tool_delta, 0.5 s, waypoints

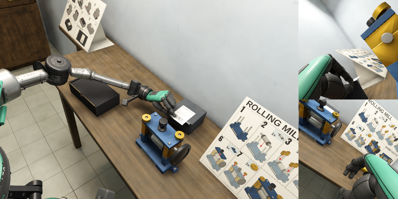R 61 586 171, -5 100 7, 76 -1 65, 28, tips 15 25 124, 24 68 125, 6 69 125, -10 40 66, -21 39 60. L 148 660 607, 69 50 -52, -40 87 29, 0, tips 15 -40 124, 16 -52 126, 6 -43 67, -10 -40 60, -21 -40 54. Base. Camera 1559, 5 69 72, 100 -7 0

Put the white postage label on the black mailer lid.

R500500500500500500501t500500500i500500500m500500500r500500500l500500500 L506486485500500500501t501493498i502512496m500499496r499498496l500498498 B500500500
